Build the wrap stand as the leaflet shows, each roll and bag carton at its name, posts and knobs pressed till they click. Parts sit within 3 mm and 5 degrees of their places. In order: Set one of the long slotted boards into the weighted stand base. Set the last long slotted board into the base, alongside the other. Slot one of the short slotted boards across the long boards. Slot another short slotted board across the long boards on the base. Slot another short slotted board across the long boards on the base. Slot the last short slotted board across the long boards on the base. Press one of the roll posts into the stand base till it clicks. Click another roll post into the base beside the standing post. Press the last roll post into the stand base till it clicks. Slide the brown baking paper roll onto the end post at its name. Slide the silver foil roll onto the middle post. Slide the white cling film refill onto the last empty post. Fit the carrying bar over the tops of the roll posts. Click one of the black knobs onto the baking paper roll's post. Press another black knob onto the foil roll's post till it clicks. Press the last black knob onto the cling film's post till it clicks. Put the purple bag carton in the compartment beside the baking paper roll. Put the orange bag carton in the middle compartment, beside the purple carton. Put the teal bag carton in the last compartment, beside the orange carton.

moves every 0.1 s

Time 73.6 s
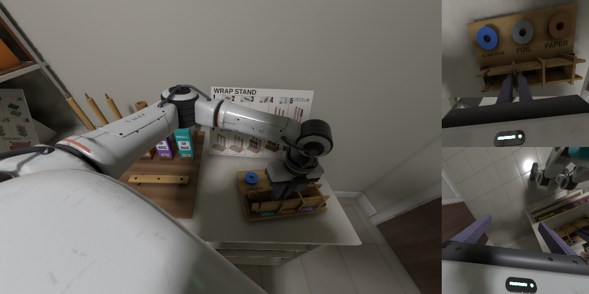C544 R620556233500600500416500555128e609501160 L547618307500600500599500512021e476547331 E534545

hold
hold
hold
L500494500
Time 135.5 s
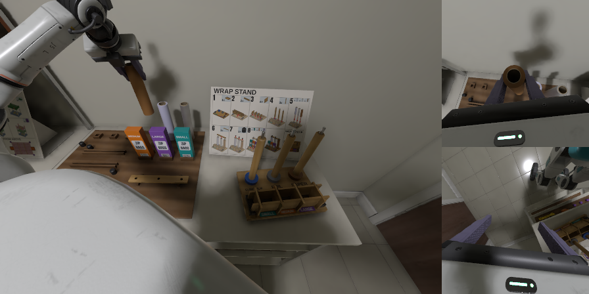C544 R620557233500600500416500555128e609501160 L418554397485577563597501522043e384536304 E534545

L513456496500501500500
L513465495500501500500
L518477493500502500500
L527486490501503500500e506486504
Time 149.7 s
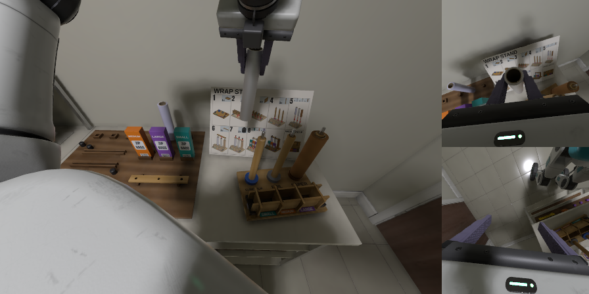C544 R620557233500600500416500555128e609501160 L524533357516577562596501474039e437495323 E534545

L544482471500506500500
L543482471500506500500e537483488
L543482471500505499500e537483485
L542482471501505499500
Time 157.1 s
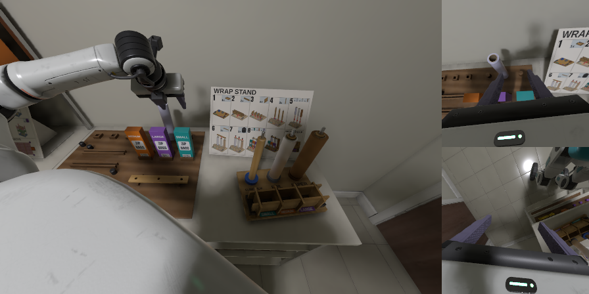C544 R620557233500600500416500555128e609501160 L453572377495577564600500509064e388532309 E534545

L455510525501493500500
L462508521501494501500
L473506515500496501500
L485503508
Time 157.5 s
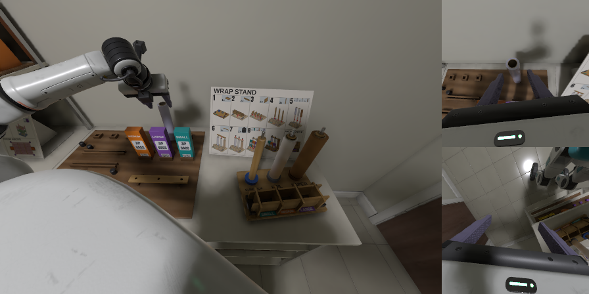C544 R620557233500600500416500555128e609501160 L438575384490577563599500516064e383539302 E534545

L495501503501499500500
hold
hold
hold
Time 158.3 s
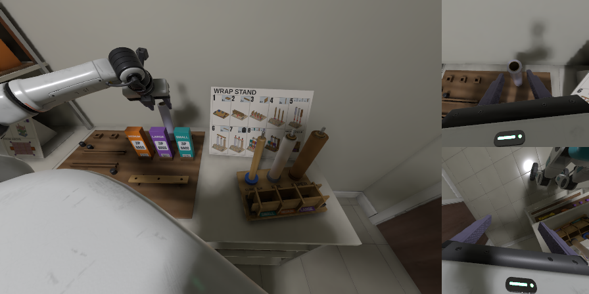C544 R620557233500600500416500555128e609501160 L436581389489577563599501517060e384539302 E534545

L498518515500500500497
L498518514
L498518515500500500497
L498517515
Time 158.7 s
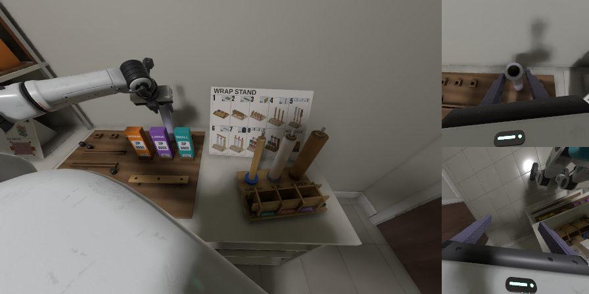C544 R620557233500600500416500555128e609501160 L435589396489577563599501517055e385537305 E534545

L498515513501500500497
L498512510
L499507506500500499497
L500503502
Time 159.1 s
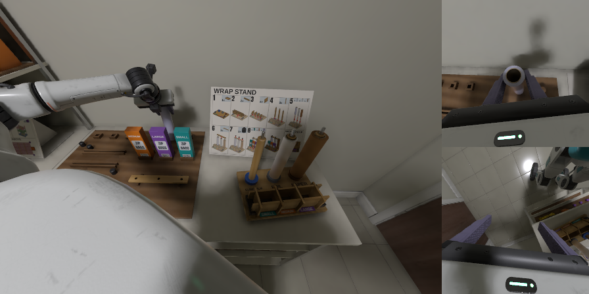C544 R620557233500600500416500555128e609501160 L435593400489577563599500517049e387537307 E534545

L500501500500500500497
L500500500
L500500500500500500497
hold
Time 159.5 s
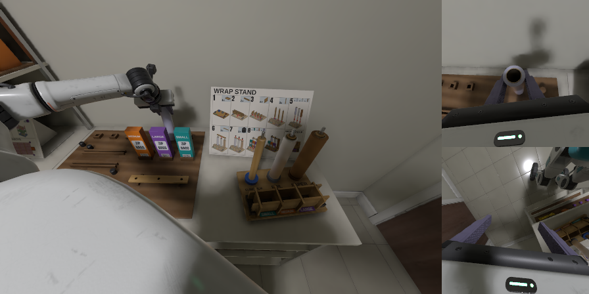C544 R620557233500600500416500555128e609501160 L435594400489577563599500517043e387537307 E534545

L500498500500500500497
L500490500
L501480500
L503471498500500500496
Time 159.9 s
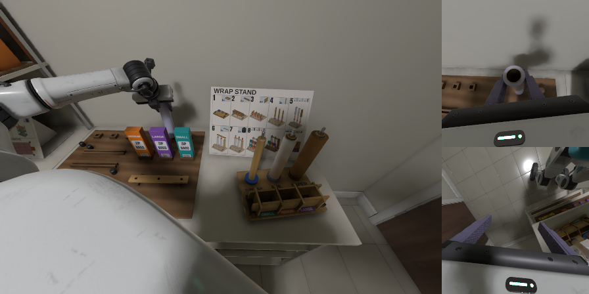C544 R620557233500600500416500555128e609501160 L435588400489577563599500517043e387536307 E534545

L506465495500501500508
L516462490
L524461484500502500500
L530459480500503501500
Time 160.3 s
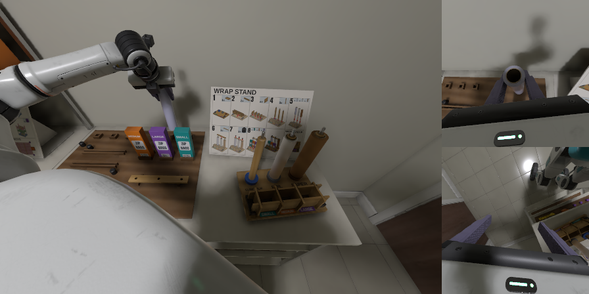C544 R620557233500600500416500555128e609501160 L443571394491577564599500514043e388534308 E534545

L532460478500503500500
L532460478500502500500e514479512
L532461477500502500500e517474512
L535463476500503500500e518473511
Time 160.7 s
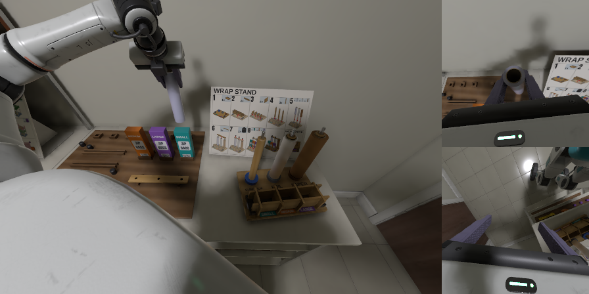C544 R620557233500600500416500555128e609501160 L455556386493577564599500511043e394525314 E534545

L538468474500504500500e521473511
L540473473500503500500e523473511
L542477472500503500500e528472511
L543480470500504500500e529473509
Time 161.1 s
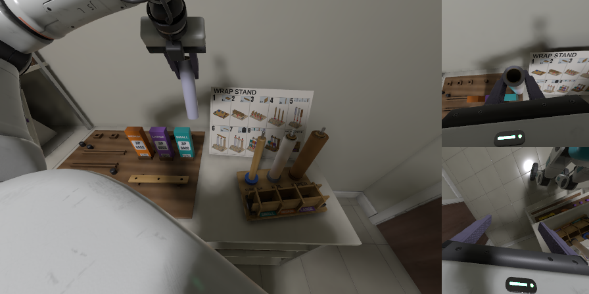C544 R620557233500600500416500555128e609501160 L475542372496576564600501505043e405513319 E534545

L544482469500504500500e531472507
L544483469500504499500e533473505
L544484470500504499500e535474503
L544483470500504500500e538474501
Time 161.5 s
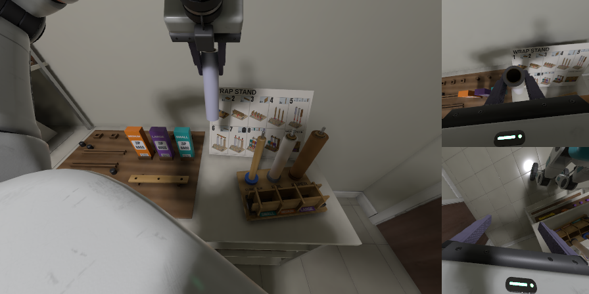C544 R620556233500600500416500555128e609501160 L495535359500576565600500500043e419500321 E534545

L544483470499504500500e540475499
L545483469499504500500e538472492
L544483469500504499500e537469485
L544482470501504499500e538474485
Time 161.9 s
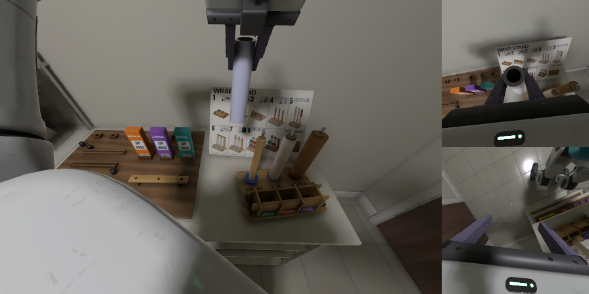C544 R620557233500600500416500555128e609501160 L512528347503577564600500495043e437488318 E534545

L543484471500504500500e538481487
L537489475500504500500
L528495480500503499500
L516505489500502499500
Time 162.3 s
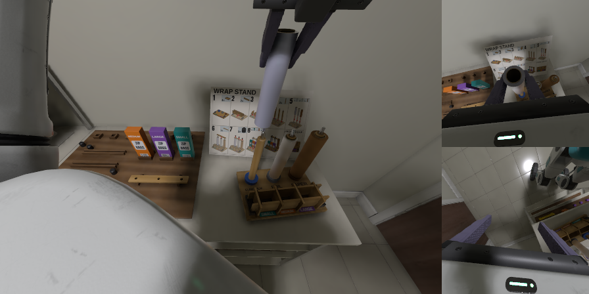C544 R620557233500600500416500555128e609501160 L529524336507577564599500489043e452482313 E534545

L507512496
L501510499
hold
hold
hold
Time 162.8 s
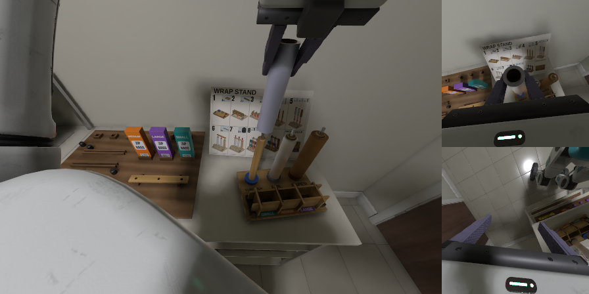C544 R620557233500600500416500555128e609501160 L530527335507577564599500489043e454482314 E534545

L500502500
L500506500
L500508500
L500509500
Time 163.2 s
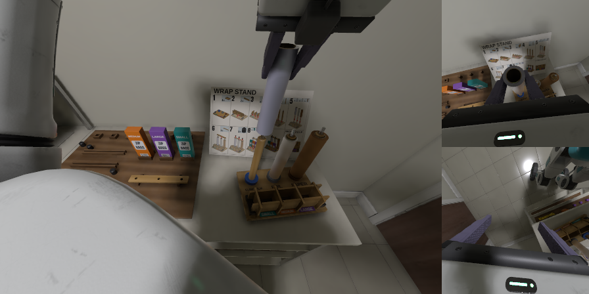C544 R620557233500600500416500555128e609501160 L530529335507577564599500489043e454483314 E534545

L500514500
L500521500
L500526500
L500528500
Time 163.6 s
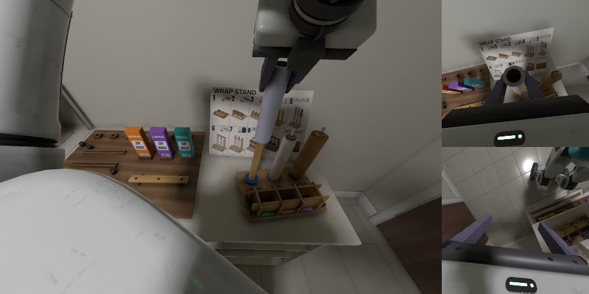C544 R620557233500600500416500555128e609501160 L530538335507577564599500489043e454486317 E534545

L500529500
L500529500e504507505
L500530499e504507505
L500529499e505508506
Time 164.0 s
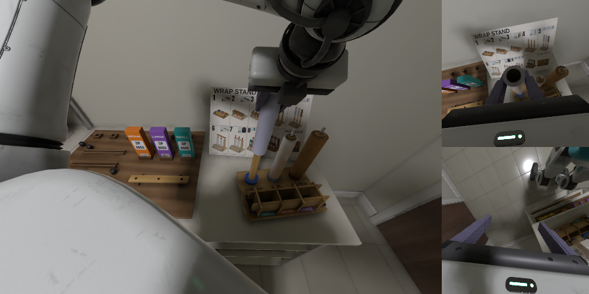C544 R620557233500600500416500555128e609501160 L530551335507577564599500489043e456489320 E534545

L500529500e506509506
L500529500
L500529500
L500529500
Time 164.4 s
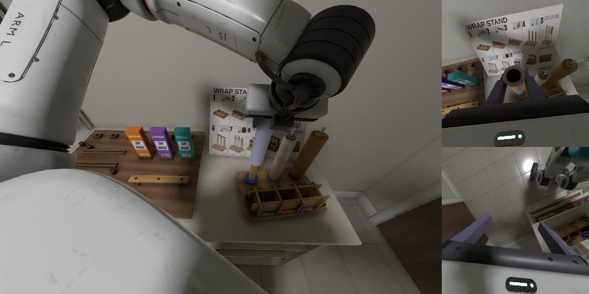C544 R620557233500600500416500555128e609501160 L530564335507577564599500489043e459494322 E534545

L500530500
L500529499
L500527499
L500525499
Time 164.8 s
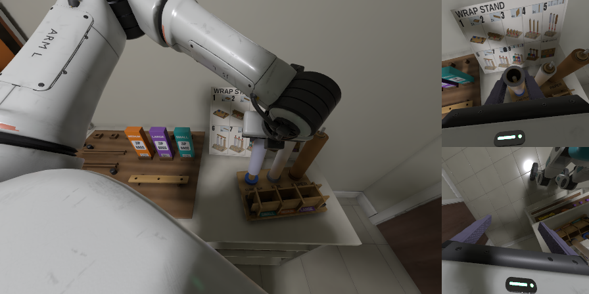C544 R620557233500600500416500555128e609501160 L530577335507577564599500489043e463499325 E534545

L499521500e506507502
L499517500
L500514500
L500512500
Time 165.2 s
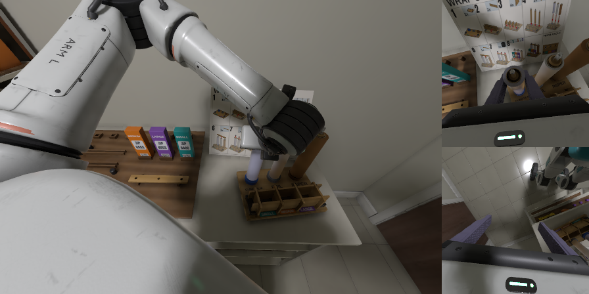C544 R620556233500600500416500555128e609501160 L530585335507577564599500489043e465502326 E534545

L500507500
hold
hold
L500502499499500500517
hold
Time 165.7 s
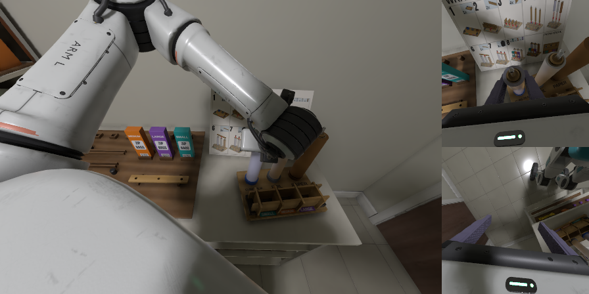C544 R620556233500600500416500555128e609501160 L530586336507576564599500489043e466503326 E534545

hold
hold
hold
hold
L500498499
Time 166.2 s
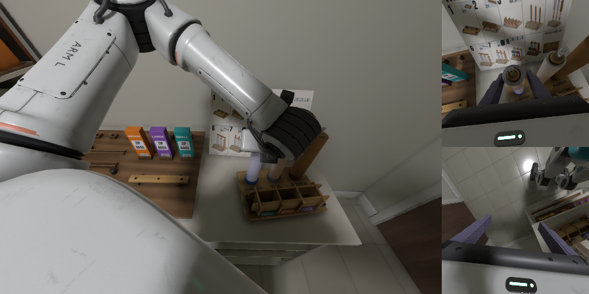C544 R620556233500600500416500555128e609501160 L530587335507577564599500489060e466503326 E534545

L499492495
L499484489501500500500
L498478483
L498475479
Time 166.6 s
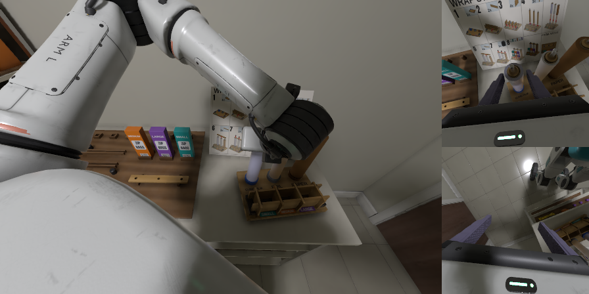C544 R620556233500600500416500555128e609501160 L530580331507576564599500489060e466500325 E534545

L497474478
L496473480500501501500
L491472489499503501500e484484494
L485471500498506500490e466487499
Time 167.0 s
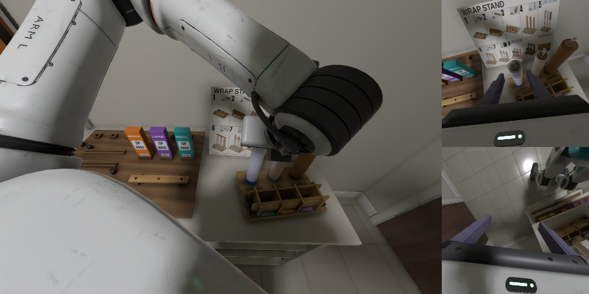C544 R620556233500600500416500555128e609501160 L528570323508576564599500487060e463493321 E534545

L478472513497509500500
L473475522496511501500
L473485525496512502500
L473497524496512502500
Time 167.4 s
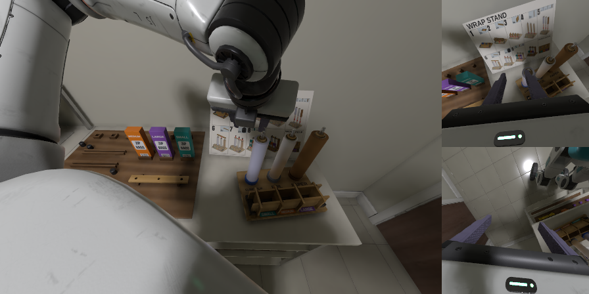C544 R620557233500600500416500555128e609501160 L517558330518580557596500471050e438496324 E534545

L470507524496514502500
L465514524495516502500
L460518518495516503500
L459518511496517504500
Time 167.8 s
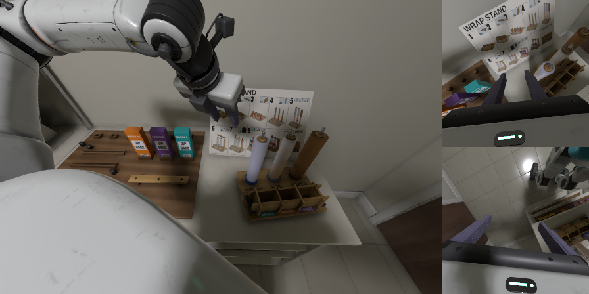C544 R620557233500600500416500555128e609501160 L504562339526584548588499452050e410513322 E534545

L459516506496518504500
L459516505495517504500
L459516504496517505500
L458516504496518505500
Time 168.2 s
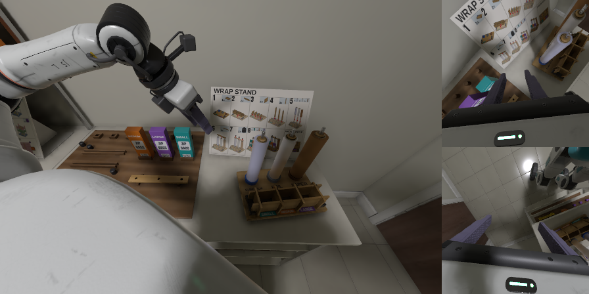C544 R620557233500600500416500555128e609501160 L484571342533589532570500429050e390530310 E534545

L458516504496518505500
L458516504497517505500
L458517504498517506500e487523477
L458519503498518506500
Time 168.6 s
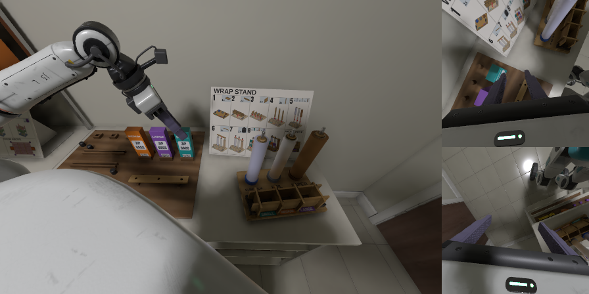C544 R620557233500600500416500555128e609501160 L465578343533592519549500413050e381542297 E534545

L458525498498518506500
L459532493498516506500
L463537489499514506500
L467540486499513505500e492517471
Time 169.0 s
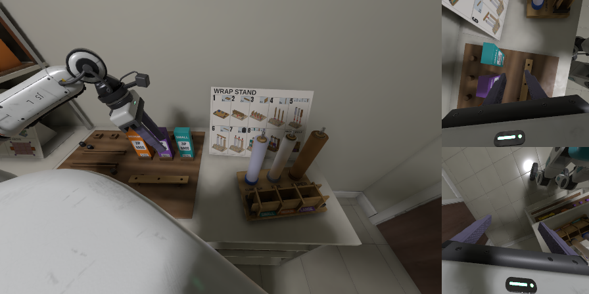C544 R620557233500600500416500555128e609501160 L447591341529595508526500404050e376551286 E534545

L469542484499513505500e493516470
L470542484500512505500e495513470
L472540484500511504500e496509472
L474536486500511504500e496507474
